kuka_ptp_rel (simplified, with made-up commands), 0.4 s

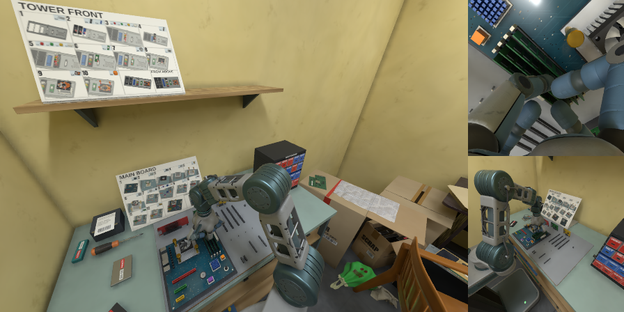R joints 66 -91 20 108 0 52 24, 462 1 76, 0 0 -100, 100 1 0, 0, tips 0 2 156, 20 0 124, 0 21 124, -21 0 125. Torso joints 588. Base. Camera 17 118 737, 76 -44 -48, -50 -87 0

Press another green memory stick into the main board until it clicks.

PTP_REL {A1 -0.17, A2 0.36, A3 1.69, A4 0.47, A5 -0.07, A6 -2.03, A7 -0.13}
GRIP(1.8)
